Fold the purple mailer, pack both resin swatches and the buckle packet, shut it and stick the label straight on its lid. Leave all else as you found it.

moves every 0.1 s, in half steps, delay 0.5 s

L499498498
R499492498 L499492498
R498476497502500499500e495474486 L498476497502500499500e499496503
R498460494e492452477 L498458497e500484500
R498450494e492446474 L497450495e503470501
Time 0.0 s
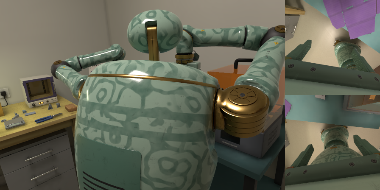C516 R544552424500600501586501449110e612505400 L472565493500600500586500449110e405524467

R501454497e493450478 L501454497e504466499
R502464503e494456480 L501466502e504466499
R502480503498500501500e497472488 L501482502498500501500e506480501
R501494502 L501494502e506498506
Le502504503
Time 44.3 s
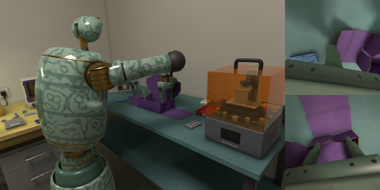C516 R537590521501600501426501433069e540522449 L483596584515597483565477427000e404535608

L519482468489500491540
L519474475488500489540
L515480483488500489540
L517486482489500491517
L522490475490500492500
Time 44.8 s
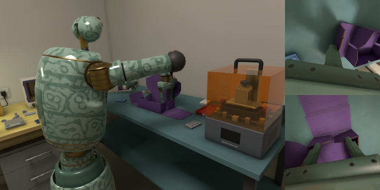C516 R537590521501600501426501433069e540521449 L488598574532588464558452434000e400541608

L515496480492500496500
hold
hold
L502502499500502500500
hold
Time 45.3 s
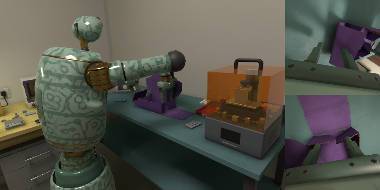C516 R537590521501600501426501433069e540521449 L492593568540581456554441440053e401543608

hold
L499498488499496498500
L503496476499494498500
L516496467501496502500
L532496462507500507484
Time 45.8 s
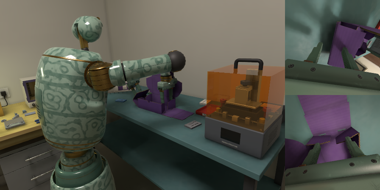C516 R537590521501600501426501433069e540521449 L494592566541579454552438441053e401543608

L533500463518500517500
L525506473531500528495
L520510484541498532500e604444475
L520514494551496533505
L521522503558494528500
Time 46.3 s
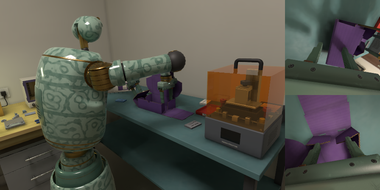C516 R537590521501600501426501433069e540521449 L495592562543578455554438443053e402543607

L522530507559494520500
L518542509554494505500
R501516502 L515552512545494491495
R508504504 L504506502491500504500
R509504503498500501503 L502508506476502514503
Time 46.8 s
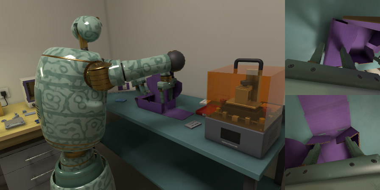C516 R537590521501600500426501433069e540521449 L501591557522596485566474429044e430528600

L502508506
L496508498504500502500
hold
R501504502502500499500
hold
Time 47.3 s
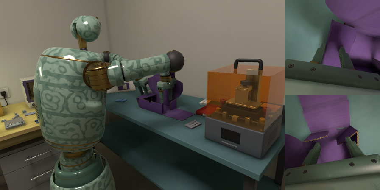C516 R538590521500600500426499433069e540522449 L503589557519598504568490427037e435524597

hold
R500502500503502498500
R502498499513502487500
R503494498520504479500
R512496492515504483500
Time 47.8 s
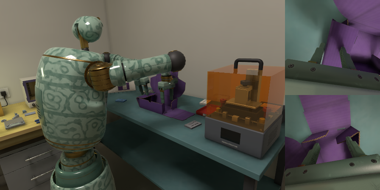C516 R538590521500600499426500432071e540521449 L503590557518598504567490427042e436523597

R517502486
R518506483
R516506484498500501500
R510512491491500511500
R506516498483500521492
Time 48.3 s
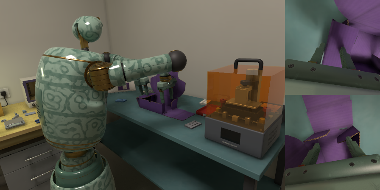C516 R538589521508599507426510434071e541521446 L503590557518598504567490427042e435523597

R500512500487498516500
R495508496
R497508495498500501500
hold
hold
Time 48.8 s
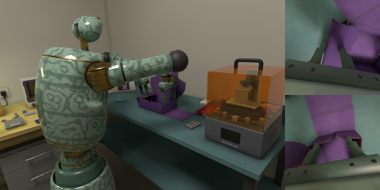C516 R542589518505600504425507435071e541521445 L503590557518598504567490427042e435523597

hold
hold
R496512498500500500500 L496516505481504493512
R493516497 L494524506461508485508
L496526505452508479500
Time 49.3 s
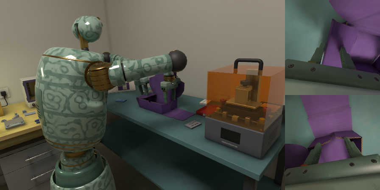C516 R542589518501600501425501434063e540521446 L503590557518598504567491427042e436524597

L501526497454506478491
L508518490460506481500
L512516485472506487495
R495516496501500502500 L519512478497504502500
L521512474516500516500
L515512480517500515500
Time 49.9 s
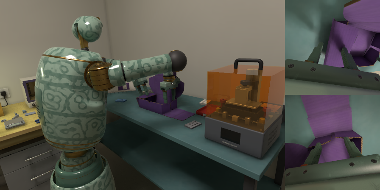C516 R541589518501600501425502434062e540521446 L504591557532590471560457432043e421536604

R499514496 L506510491
L502508499502498503497
hold
L502508499501500502500
hold
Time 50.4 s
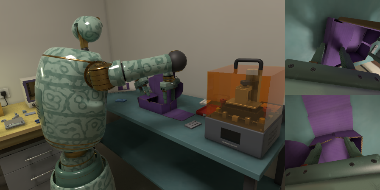C516 R541590518501600501425501434062e541521446 L507592552530589466558454433040e425538602

hold
R498514497 L508514494523500513500
R497514495 L513520491547498526504
R498516494 L520526494558496526500
L521534503560496517500
L517544510554496502500
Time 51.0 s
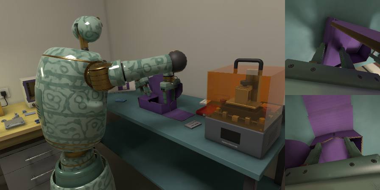C516 R541590518501600501425501434062e541521446 L507592552530589467559455433040e426537602

L513554513547496490494
R505504504 L507506503500500500500
R504502502500500500500 L505504504501500502500
hold
hold
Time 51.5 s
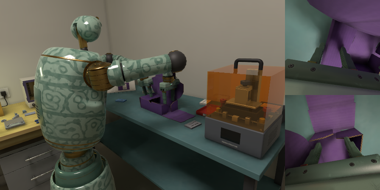C516 R540590517501600501425501434063e541522445 L510591551518598505564492423043e443525591

hold
L498504501503500501510
R501498497500504500500
R497484492500514500500
R503476476500518500500
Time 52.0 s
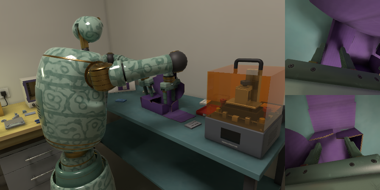C516 R541590517500600501425501434063e541521445 L511591551519598503563490423041e443525592

R524488445500512500500
R534516429
R525556440 L498506501502498503490
R511580463
R504580485 L497506502501500502500
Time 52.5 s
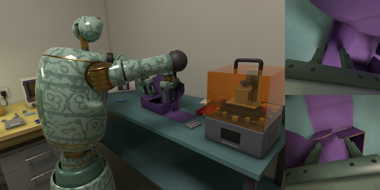C516 R541587515500600500420501440063e541520443 L511591551519598503563490423040e443525592

R501566497 L497508502494504502500
R498546501 L498508501478512500500
R498528501500500500500 L500508500462516497500
L503510498458512495500
L507510496465506495500
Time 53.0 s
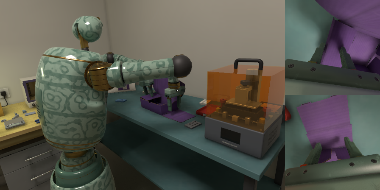C516 R547599503500600501419501441063e542525432 L511591551519598503564491424042e443524592

L509508492481504496500
L509506492
L509506492
L507506493
hold
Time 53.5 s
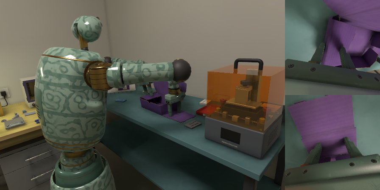C516 R547605503501600501419501441062e542530433 L512591550521594474556466424042e436534597

hold
hold
L504516507516498506500
L506524513533496509503
L512530518548494511500
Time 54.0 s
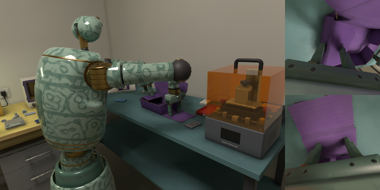C516 R547605503501600501419501441062e542530433 L513591549522593471555464425042e436535597

L518536519556492508500
L520544518555494499496
R507506503 L507506503498500501500
L505508504485500506500
L504508507497498502503
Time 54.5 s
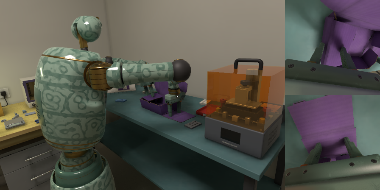C516 R547605503501600501419501441062e542530434 L513591549519597484556476421046e440532594

L500506500
hold
hold
R502464499498502501533 L500510500501500502500
R501424502497504502500 L500514500
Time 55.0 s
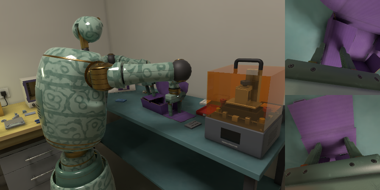C516 R547605504501600501419501441062e542530433 L515590549518598497557487419042e445526591

R499402513 L498514501
R495416521
R486452536
R475490546
R480518535
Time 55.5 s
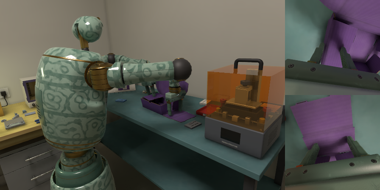C516 R547598504500600500418500442096e542525433 L515590549518598499558488419044e445526590

R490530517
R498524504
R499520498500500500489 L500514500499500503500
R499522498 L501512502489502502500
R503522501500500500486 L502508503478504503500
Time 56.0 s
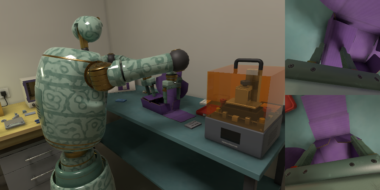C516 R543587512499600499418499443096e541520439 L515591549518598498558488419045e445526590

R503524501 L501508504471504503500
L501502504471504500500
R501522497 L501502502480504499500
hold
hold
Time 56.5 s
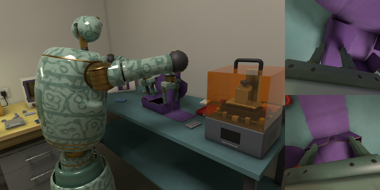C516 R542589513500600500418500443073e541521441 L515591549518598493557484420044e444527591

R501524497498500501495 L502504503504498502500
L502508503508498504500
L504516502518498505500
L506520501527498504500
L504514502520498501500
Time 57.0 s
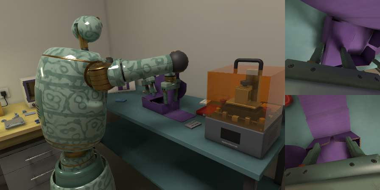C516 R542589513500600500418500443071e541521441 L515591550517595475555470422045e440533594

L501508502
hold
hold
L510504508517498500500
L517508515533498499497
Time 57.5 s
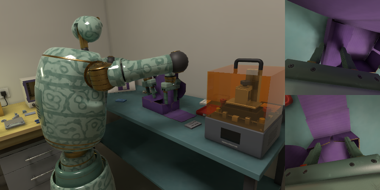C516 R543589513500600500418500443065e541522442 L516594550515598489557483420045e444531591

L518510512539498490500
L513516508535500481496
L507522507533500473500
L506526508528500469493
L507524510527500465495
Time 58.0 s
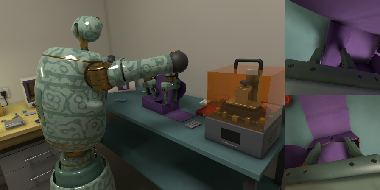C516 R543589513500600500418500443065e541522442 L517595551515599502558493419042e448528588

L507522507524502464490
L500514507516502477489
L496506508504500492490
L493508512502498499490
R499520496 L492508513502498503490
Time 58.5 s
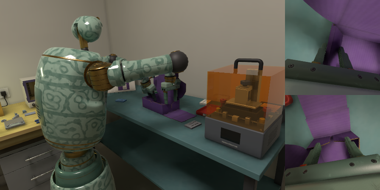C516 R543589513500600500418500443065e541522442 L518599554535590527558502419032e449527587

L492510513503498505491
L494510509503498505492
L496510508
hold
hold
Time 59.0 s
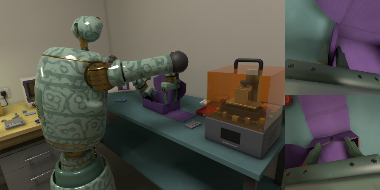C516 R542589513500600500418500443065e541522442 L518600555549580533557499418017e447530588

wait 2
L498518504
L499526503
L498536504
L498540504501498504497
L498540504
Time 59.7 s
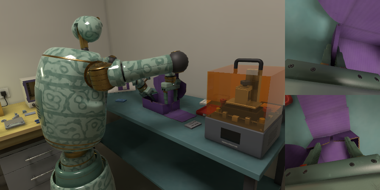C516 R542589513500600500418500443065e541522442 L518601556549580534557500418009e447530589

L498536504
L498536504
L498534504502498503504
R504502502 L504502502500500500500
hold
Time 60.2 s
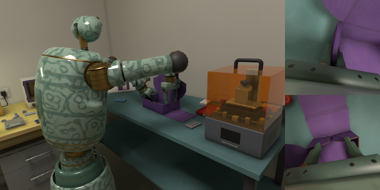C516 R542589513500600500418500443065e541522442 L518603556549580534557500418010e447532589

R503504501
hold
L500502500502500499496
hold
R499492498 L500504500502500499496
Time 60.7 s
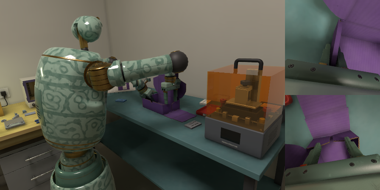C516 R543589514500600499418499443066e541521442 L518603556548582532557499418013e447532589

R500460500
R497442509500498500460 L492502506
R487460531500490500460 L477502516500500500497
R489490534498474501460 L461502529500498500500
R518514502498442501474 L448504538500496500500
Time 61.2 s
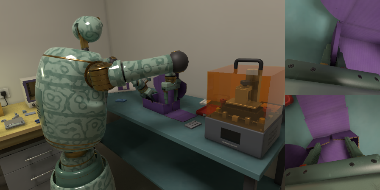C516 R543589514500600499418500443066e541521442 L518603556548581533557500418009e447532589

R546528461497416502500 L442504539500492500500
R558538439495404503500 L443504536501488502500e460494527
R553544440495402503500 L446504534503486501500e469494519
R545556445497402502500 L454504529500484500500e474496515
R536562454497408502500 L466504521500488500500
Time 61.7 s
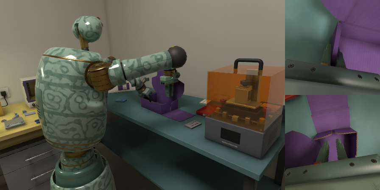C516 R541581518500600499424499436014e540516446 L514603559548581533558499418009e443532592

R529560464496418501500 L482504512
R521552474496438501500 L493504504503498501500
R510544486498468501500 L497504502
R502536496500490500500
R498528501
